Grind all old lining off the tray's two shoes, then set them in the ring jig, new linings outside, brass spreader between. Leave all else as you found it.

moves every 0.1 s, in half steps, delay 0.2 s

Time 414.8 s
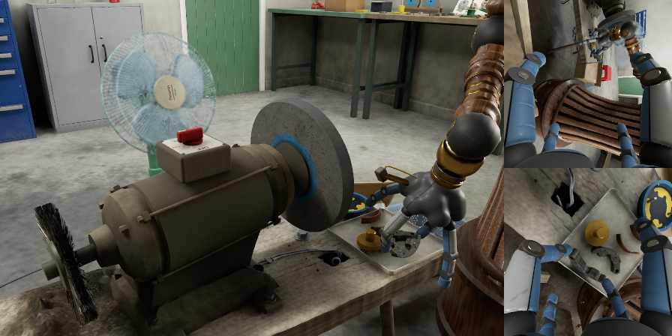C523 R583624445485596525587500550089t500446679i615500677m501555679r384500677e644526515 L696566361439547564434425492195t500610679i610500679m500390679r390500679e769523415

R510504510470498482500
R506502506482498488500m499487497
hold
hold
hold
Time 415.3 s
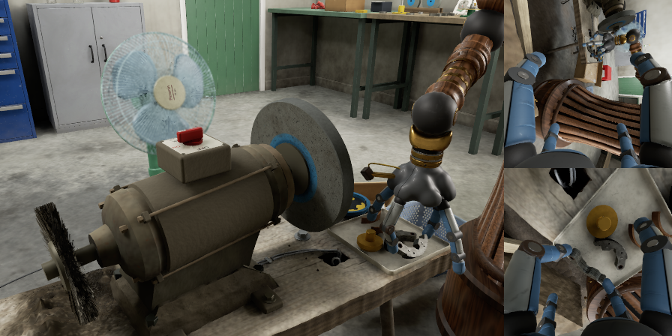C523 R586624446500600500586500552089t500446679i615500677m501555679r384500677e645523525 L696566361439547564434425492195t500610679i610500679m500390679r390500679e769523415

hold
hold
hold
hold
hold
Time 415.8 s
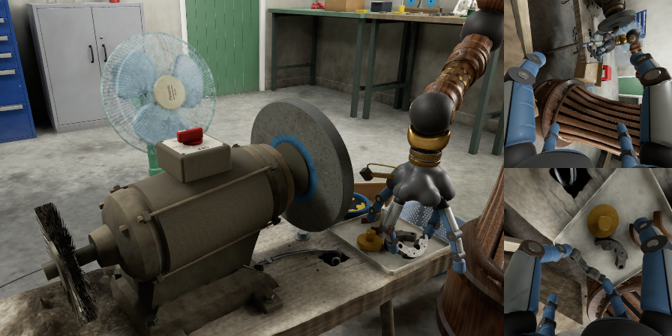C523 R586624446500600500586500552089t500446679i615500677m500555679r384500677e645523525 L696566361439547564434425492195t500610679i610500679m500390679r390500679e769523415

hold
hold
hold
hold
hold
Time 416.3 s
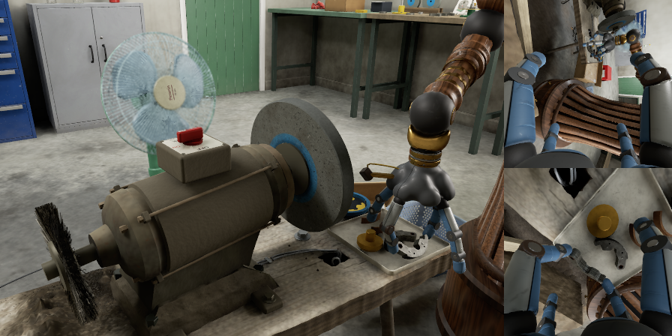C523 R586624446500600500586500552089t500446679i615500677m500555679r384500677e645523525 L696566361439547564434425492195t500610679i610500679m500390679r390500679e769523415

hold
hold
hold
hold
hold
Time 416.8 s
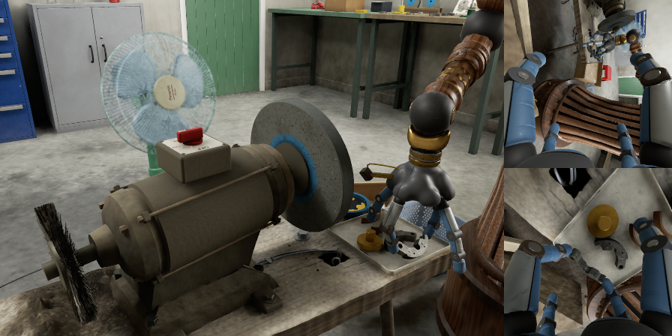C523 R586624446500600500586500552089t500446679i615500677m500555679r384500677e645523525 L696566361439547564434425492195t500610679i610500679m500390679r390500679e769523415

hold
hold
hold
hold
hold
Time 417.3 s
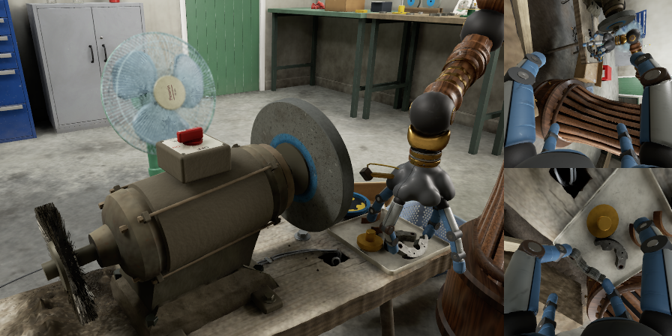C523 R586624446500600500586500552089t500446679i615500677m500555679r384500677e645523525 L696566361439547564434425492195t500610679i610500679m500390679r390500679e769523415

hold
hold
hold
hold
hold
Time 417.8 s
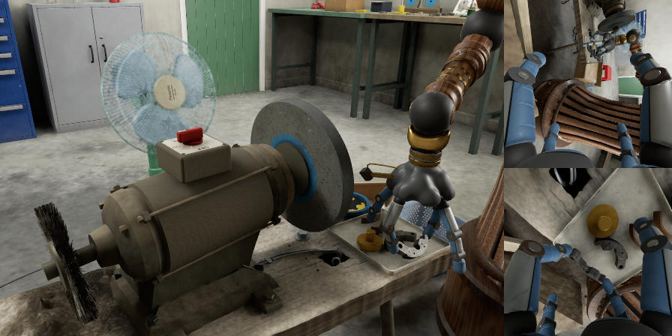C523 R586625446500600500586500552089t500446679i615500677m500555679r384500677e645523525 L696566361439547564434425492195t500610679i610500679m500390679r390500679e769523415

hold
hold
hold
hold
hold
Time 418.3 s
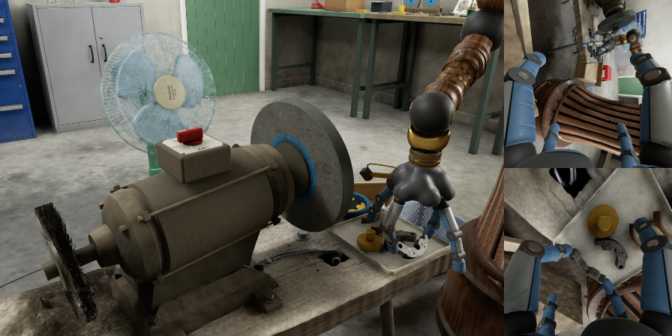C523 R586624446500600500586500552089t500446679i615500677m500555679r384500677e645523525 L696566361439547564434425492195t500610679i610500679m500390679r390500679e769523415

hold
hold
hold
hold
hold
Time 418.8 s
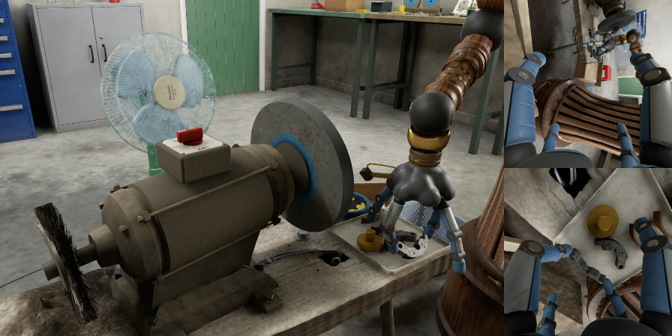C523 R586625446500600500586500552089t500446679i615500677m500555679r384500677e645523525 L696566361439547564434425492195t500610679i610500679m500390679r390500679e769523415

hold
hold
hold
hold
hold
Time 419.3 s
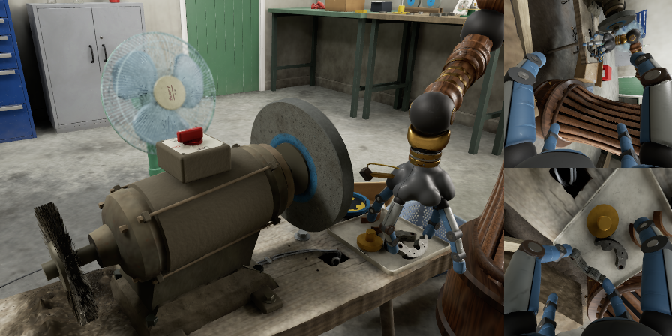C523 R586624446500600500586500552089t500446679i615500677m500555679r384500677e645523525 L696566361439547564434425492195t500610679i610500679m500390679r390500679e769523415

hold
hold
hold
hold
hold
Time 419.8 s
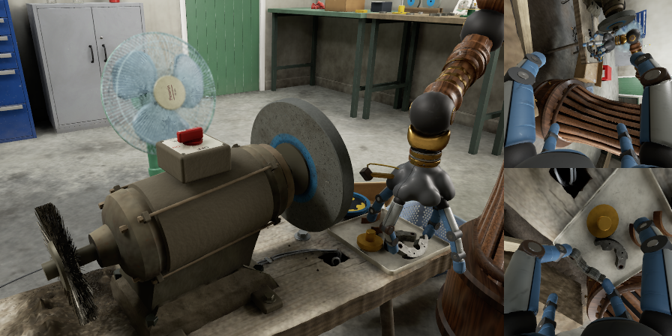C523 R586624446500600500586500552089t500446679i615500677m500555679r384500677e645523525 L696566361439547564434425492195t500610679i610500679m500390679r390500679e769523415

hold
hold
Rt500509498m501487496
hold
hold
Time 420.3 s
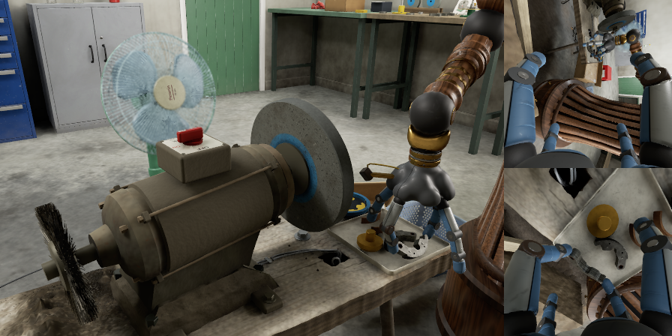C523 R586625446500600500586500552089t500446679i615500677m500555679r384500677e645523525 L696566361439547564434425492195t500610679i610500679m500390679r390500679e769523415

hold
hold
hold
hold
hold
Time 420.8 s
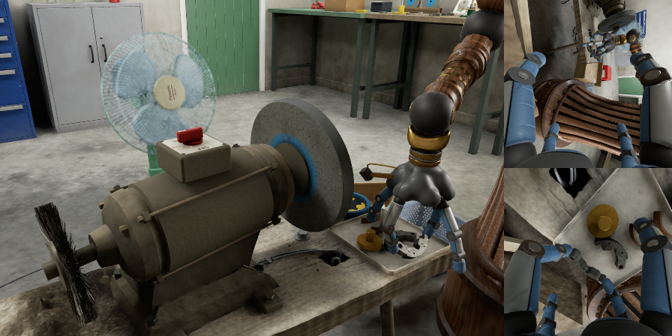C523 R586625446500600500586500552089t500446679i615500677m501555679r384500677e645523525 L696566361439547564434425492195t500610679i610500679m500390679r390500679e769523415

hold
hold
Rm499487497
hold
hold
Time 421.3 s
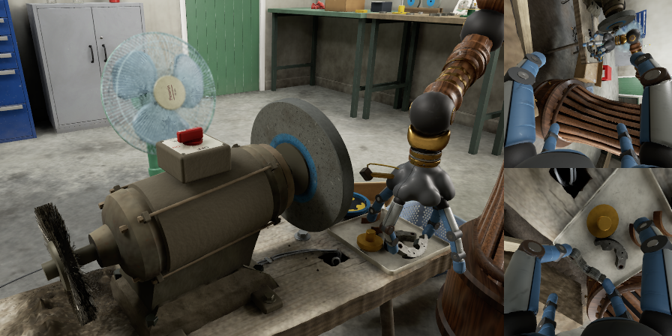C523 R586625446500600500586500552089t500446679i615500677m501555679r384500677e645523525 L696566361439547564434425492195t500610679i610500679m500390679r390500679e769523415

R498504502t500507499m499490498
R496510502t500506499m499491498
R496510504498502502500i502500499m500492498r498500499
R496508504t500505498i504500498m500493498r496500498
R494508508t500505499i506500497r494500497
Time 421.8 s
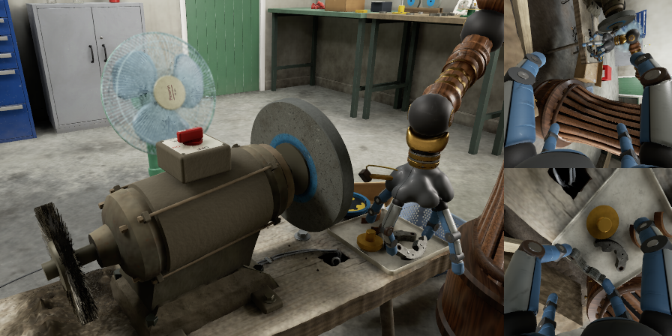C523 R585626446500600500586500551090t500446679i615500677m500555679r384500677e645523525 L696566361439547564434425492195t500610679i610500679m500390679r390500679e769523415

R494508510i506500497r494500497
R496510510i506500497m500493499r494500497
R496510508i505500497r495500497
R496510508i504500498m500494499r496500498
R496510508t500504499i504500498r497500498
